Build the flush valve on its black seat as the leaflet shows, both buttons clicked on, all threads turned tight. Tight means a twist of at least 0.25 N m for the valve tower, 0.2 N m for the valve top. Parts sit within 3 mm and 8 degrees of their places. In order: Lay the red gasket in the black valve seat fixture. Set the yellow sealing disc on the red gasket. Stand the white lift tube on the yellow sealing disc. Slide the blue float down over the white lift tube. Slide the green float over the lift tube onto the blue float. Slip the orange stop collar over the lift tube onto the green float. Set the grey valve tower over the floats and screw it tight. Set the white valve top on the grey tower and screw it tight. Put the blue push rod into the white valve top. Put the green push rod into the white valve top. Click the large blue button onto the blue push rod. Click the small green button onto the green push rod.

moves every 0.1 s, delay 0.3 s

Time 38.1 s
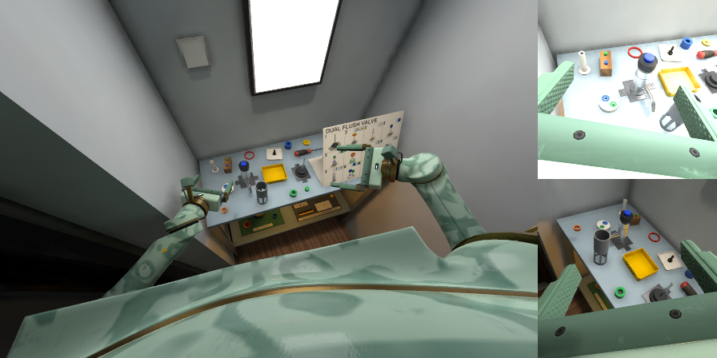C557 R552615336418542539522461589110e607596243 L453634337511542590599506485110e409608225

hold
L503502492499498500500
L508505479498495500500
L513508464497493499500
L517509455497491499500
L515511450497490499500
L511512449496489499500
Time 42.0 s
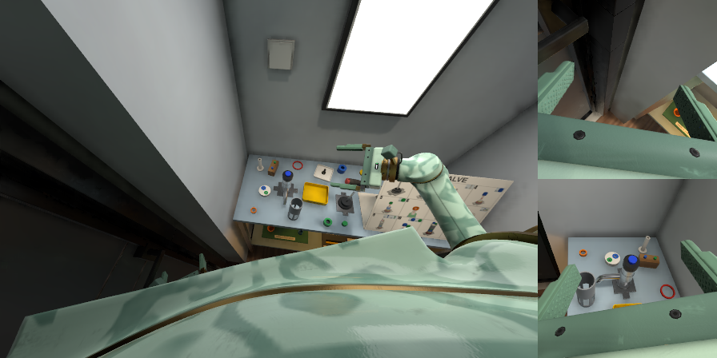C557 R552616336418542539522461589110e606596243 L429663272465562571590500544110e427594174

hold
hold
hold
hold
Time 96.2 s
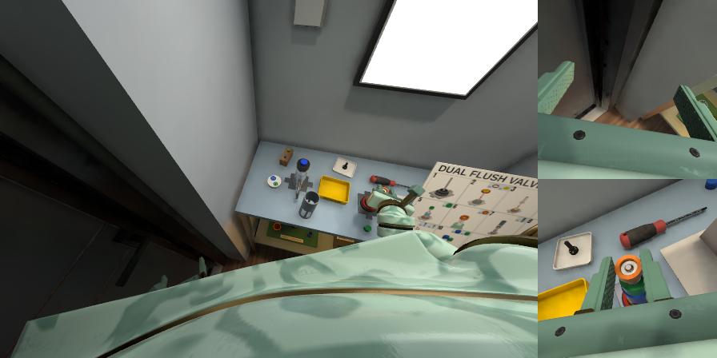C557 R601637326543550576587500451028e617584230 L430663270465562571590500544110e426593172

R500509500500500500514
hold
hold
hold
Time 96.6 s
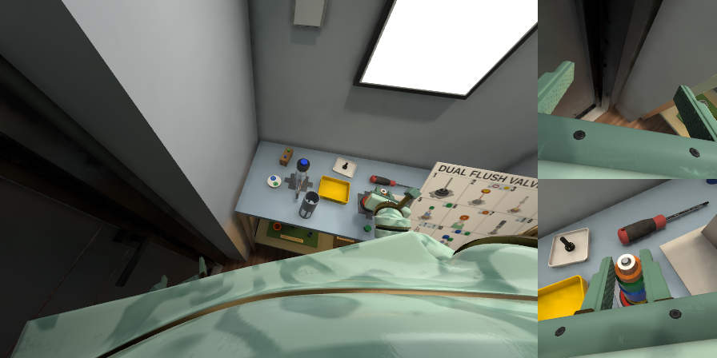C557 R601641326543550576587500451028e615585230 L430663270465562571590500544110e426593172

R500500500
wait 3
R494494491499499501500
R487491482497498502528
R478495476494495503500
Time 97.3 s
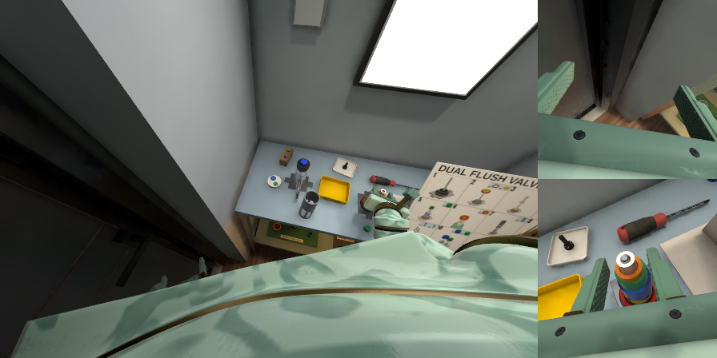C557 R601642326543550576587500451042e615586230 L430663270465562571590500544110e426593172

R470503478490492504500
R463508487488490505500
R460509498488490505500
R458503509487489505500
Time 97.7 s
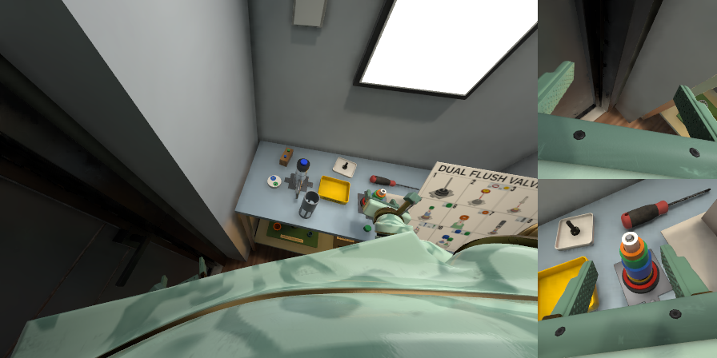C557 R593641318535558574590500457070e617582227 L430663270465562571590500544110e426593173

R455495516485488505500
R455489520484488504500
R456487522484488504500
R457486523484488504500
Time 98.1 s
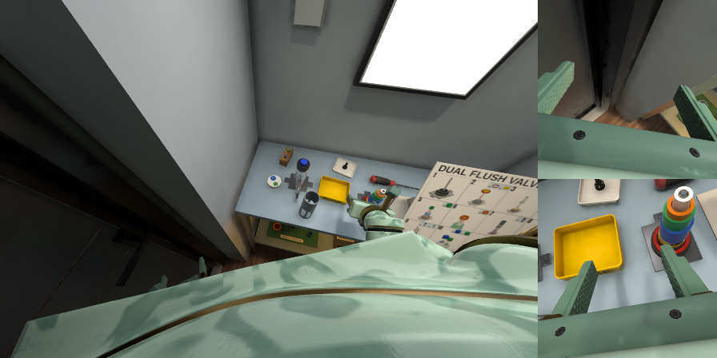C557 R575642320520573566596500471070e615587236 L430663270465562571590500544110e426593172

R458484523483488503500
R459483522483488502500
R458482520484487501500
R458481515484488501500
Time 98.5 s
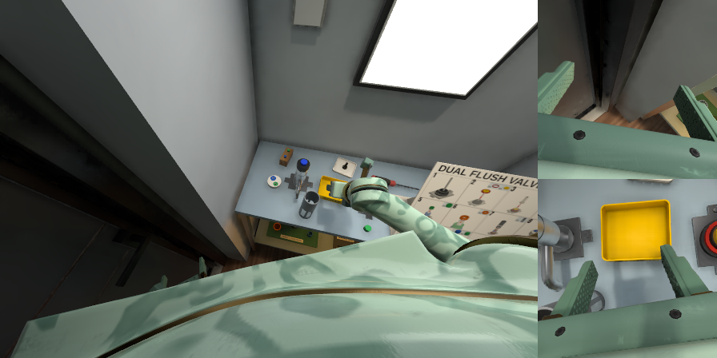C557 R560637329508585552599500486070e610593249 L430663270465562571590500544110e426593172

R459481509484488500500
R467483496486489499500
R478487482488490499500
R490495465487491499500e511486515
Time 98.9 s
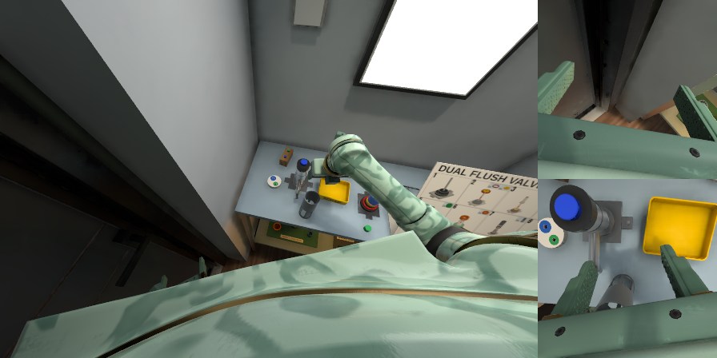C557 R541629337499596529600500505070e592600275 L430663270465562571590500544110e427593172

R499503456486490498500e522484509
R504512461487491497500e516491500
R503518473489492498500
R502514486493496499500
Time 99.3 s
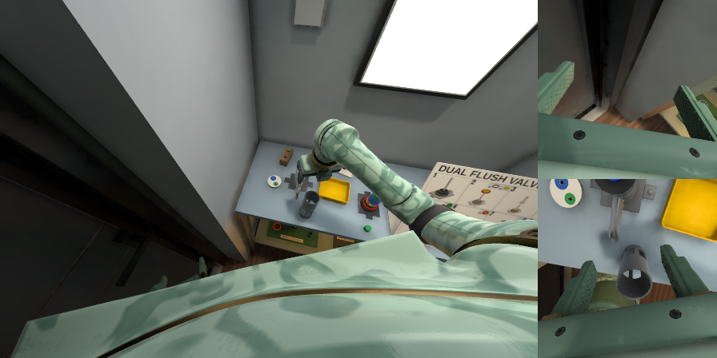C557 R535626325498599511598500520070e593595283 L430663270465562571590500544110e426593172

R501506494
hold
hold
R500511500499499500500
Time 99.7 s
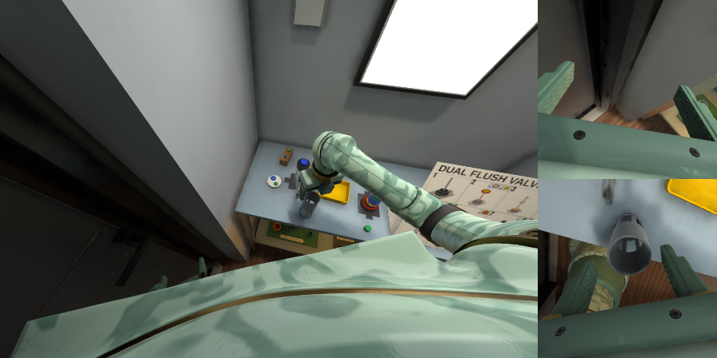C557 R535631318499600501596500526070e595595281 L430663270465562571590500544110e427593172

R501522500
R501525499499500500500
R501520499e492511487
R500511499e494507492
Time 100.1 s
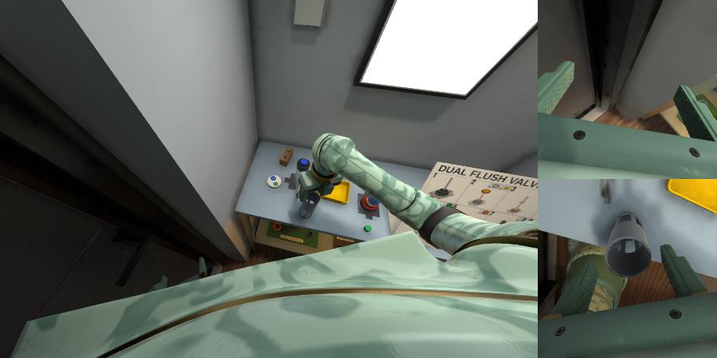C557 R536635318499600499596501527070e594598278 L430663270465562571590500544110e426593172

hold
hold
R500500500500499500472
hold
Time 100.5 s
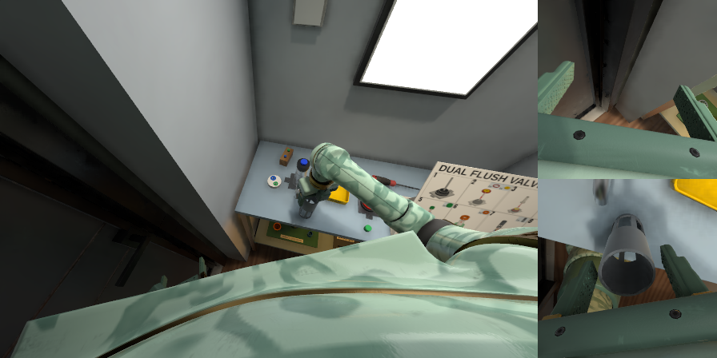C557 R536641317500600499596501527070e592600274 L430663270465562571590500544110e426593172

hold
hold
hold
hold
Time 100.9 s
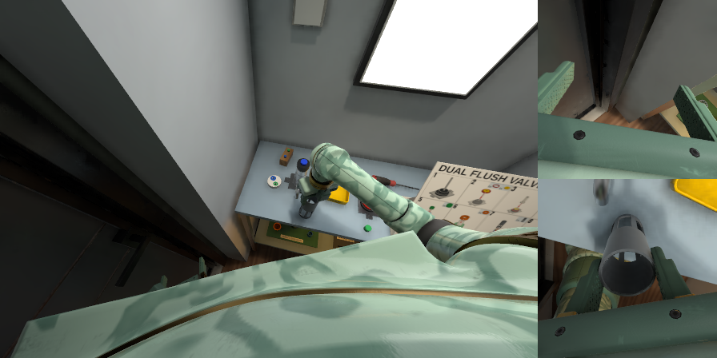C557 R536641317500600499596501528051e592600274 L430663270465562571590500544110e426593172

R500493500500502500500
R501486500500505500500
R503482500500510500500
R506482500500514500500
R510481500500517500500
R514482500500519500500e516486505
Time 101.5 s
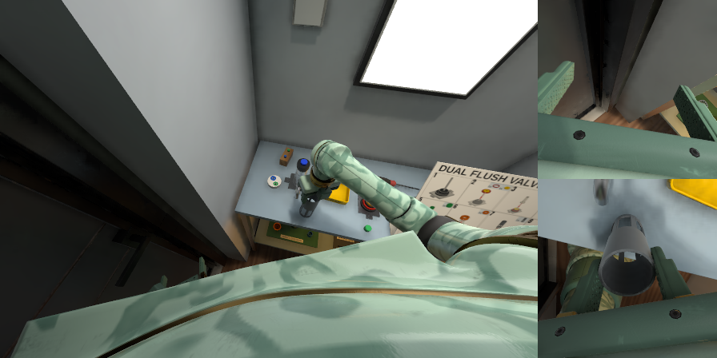C557 R536636317500600499598500521051e594598277 L430663270465562571590500544110e426593172

R517485501500520500500e517486502
R519487500500521500500e519486500
R521488500500521500500e520485499
R521489500500520500500e520485497
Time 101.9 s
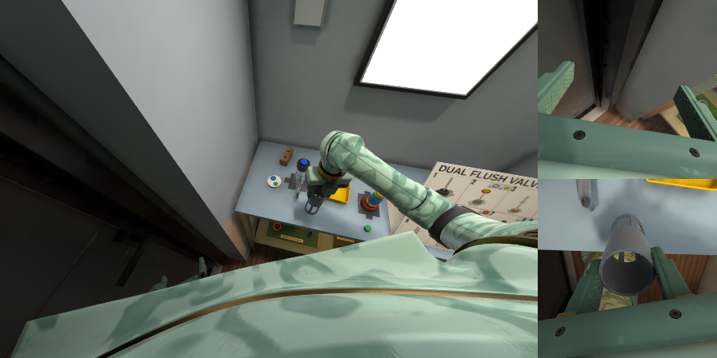C557 R541629318499600500600501494051e600593279 L430663270465562571590500544110e426593172

R521489501500520500500e519484496
R521489500500520500500
R521489500500520500500
R521489501499520500500
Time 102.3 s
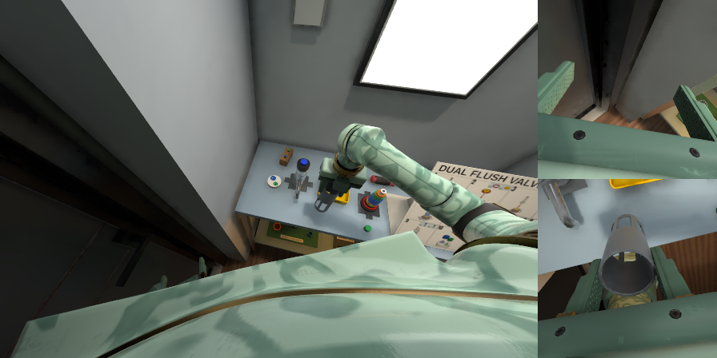C557 R550625318499600500594501465051e608586278 L430663270465562571590500544110e426593172

R521489501499520500500
R521489500500520500500e516483493
R521489500500520500500
R521489500500520500500
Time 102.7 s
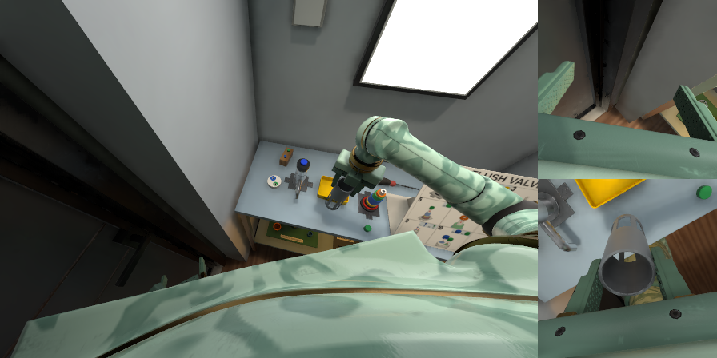C557 R559620318499600500579500439051e616578276 L430663270465562571590500544110e426593172

R521489501500520500500
R521489500500520499500
R521489500500520499500e514477491
R521489500500520500500e513477490
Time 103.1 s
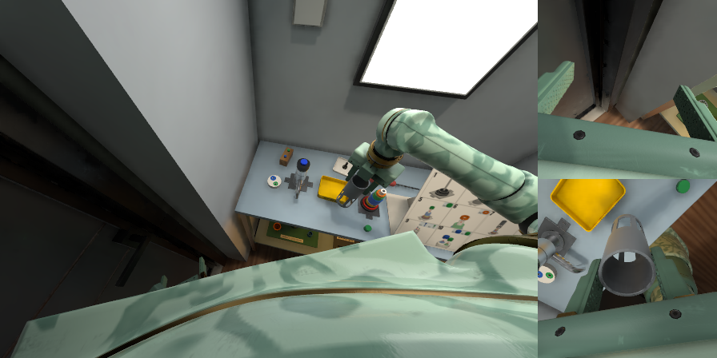C557 R568616318499600500559501419051e623570272 L430663270465562571590500544110e426593172

R521489501500520500500e513475490
R521489501500520500500e512473491
R520489500500520500500e510475490
R520489500500520500500e508483488
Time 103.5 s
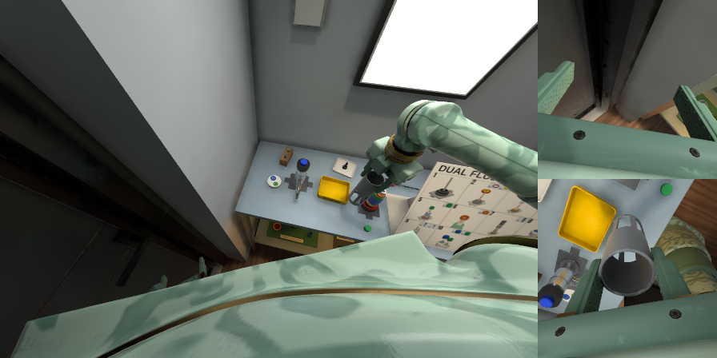C557 R576611318500600500533500406051e629560268 L430663270465562571590500544110e426593172

R521489500500520500500
R521490500500520500500
R522491500500519499500
R521494500500518499500
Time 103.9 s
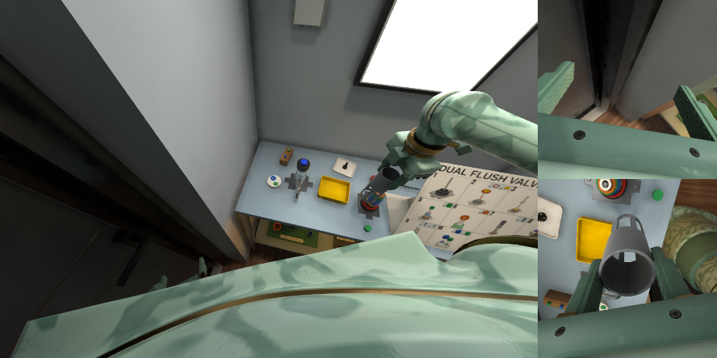C557 R585607318500600500504500400051e632553263 L430663270465562571590500544110e426593172

R515500500499514500500
R508506500499509500500
R503505500500505499500
R501502500
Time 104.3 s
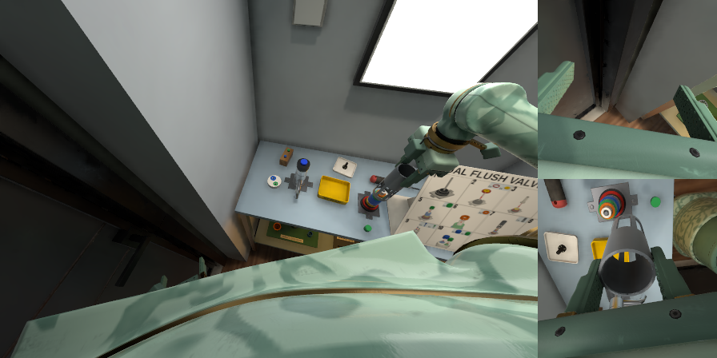C557 R593605318500600500479500402051e632556258 L430663270465562571590500544110e426593172

hold
hold
R508501510500500501500
R516504519
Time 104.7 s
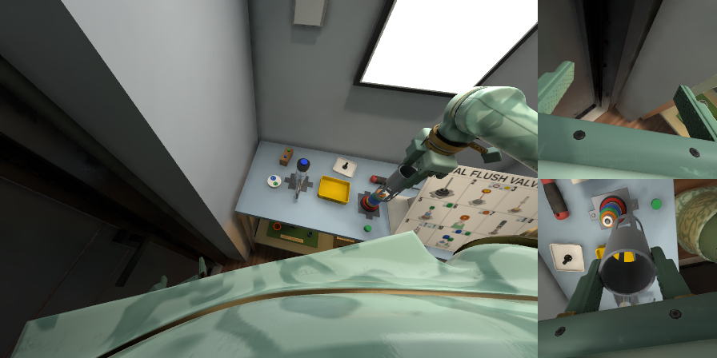C557 R594606318501600500475500403051e632556257 L430663270465562571590500544110e426593172

R517510520499500501500
R511518514
R505526506e495515501
R501531502
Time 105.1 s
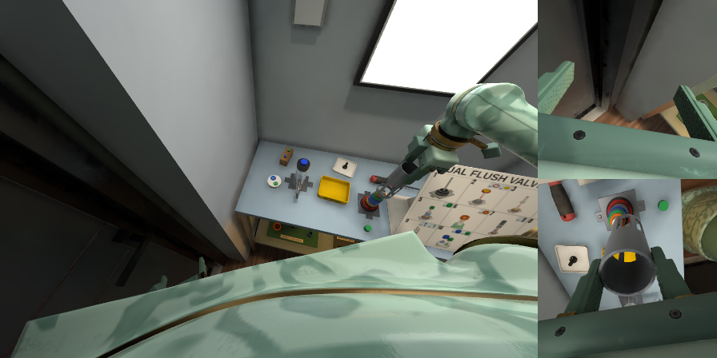C557 R599608324499600499475499403051e632555260 L430663270465562571590500544110e426593172

R499527500
R500520500
R499515500
R499514500
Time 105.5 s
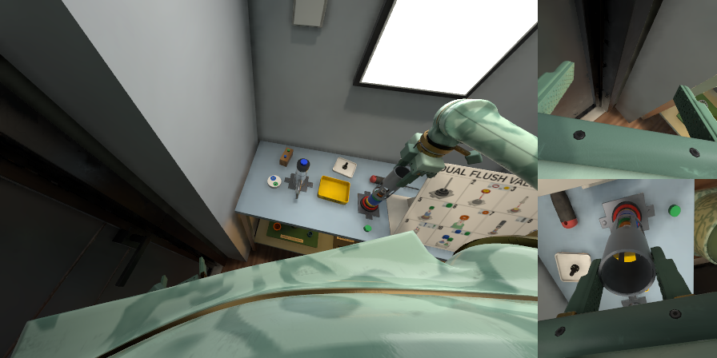C557 R600620325499600499475499403051e630562260 L430663270465562571590500544110e426593172

R500517499
R500520499
R500517500e493516497
R500513500
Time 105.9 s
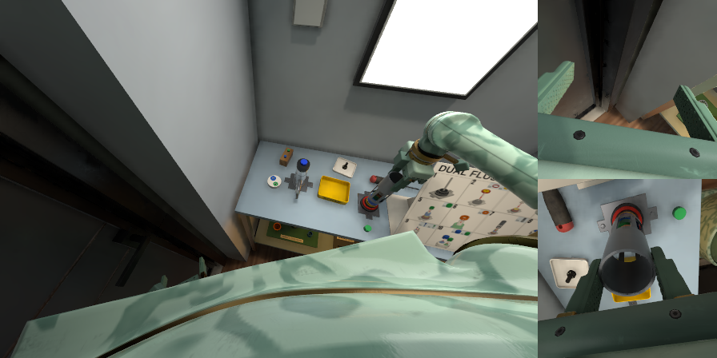C557 R600627325499600499475499403051e628566260 L430663270465562571590500544110e426593172

R499511500
R500510500
R500506500
hold
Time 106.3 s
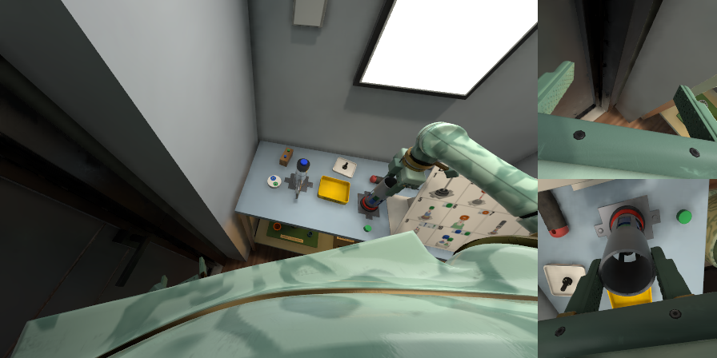C557 R600633325499600499475499403051e626571259 L430663270465562571590500544110e426593172

hold
R499502501500520501500
R499502501500540501500e500500500
R499502501500551501500
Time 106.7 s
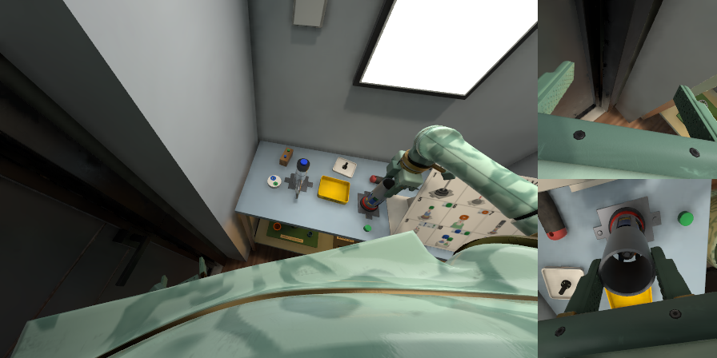C557 R600634325500600499475499403051e626572259 L430663270465562571590500544110e426593172

R499502501500552501500e500500500
R499502501500552501500
R499502501500551501500
R499502501500551501500e500499501
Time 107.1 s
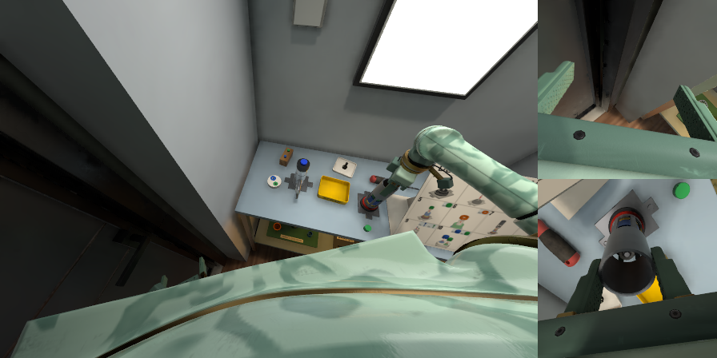C557 R600634325499600499422499437051e626571259 L430663270465562571590500544110e426593173

R499502501500552501500
R499501501500552501500e500500500
R499501501500552501500
R499501501500552501500e500500500
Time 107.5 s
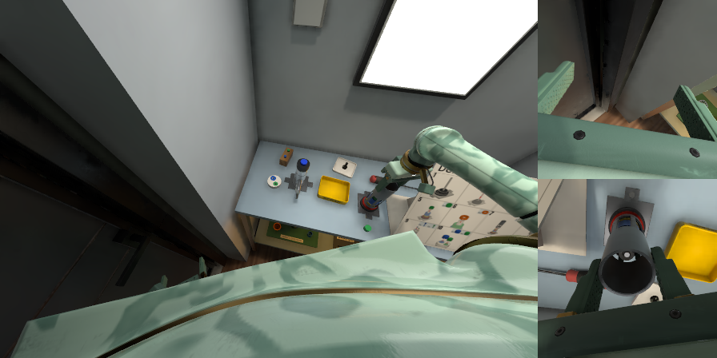C557 R600635325499600499400500504051e627570259 L430663270465562571590500544110e426593173

R499501501500549501500
R499501501500534501500
R499501501500518501513
R499501501500507501500
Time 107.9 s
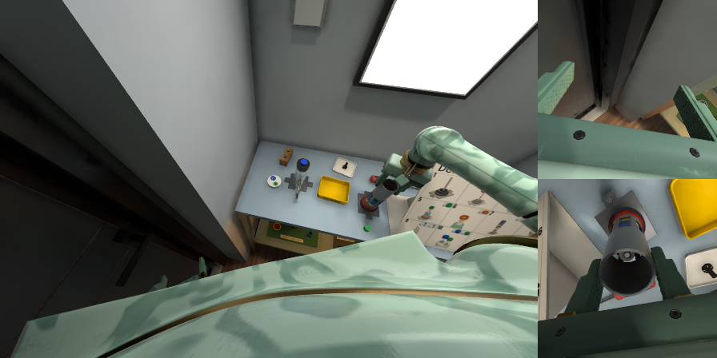C557 R600635325500600500422500563051e627569259 L430663270465562571590500544110e426593173

hold
hold
R500500499500497500500
R500500500500479500500
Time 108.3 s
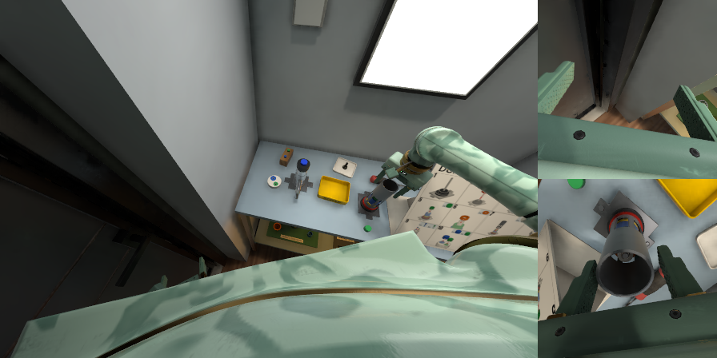C557 R600635325499600500440500580064e627568259 L430663270465562571590500544110e426593172

R499500500500460500500e498504499
R499499500500450500500
R499499500501448500500e498505499
R500499500501448500500
